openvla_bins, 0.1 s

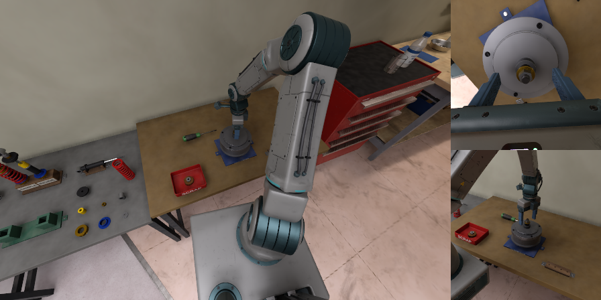R 52 -98 848, 0 57 82, 0 -82 57, 80. Base. Head -12 55. Camera 797, 0 -57 -82

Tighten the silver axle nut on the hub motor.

128 124 122 128 128 128 185 128 128 128 128 128
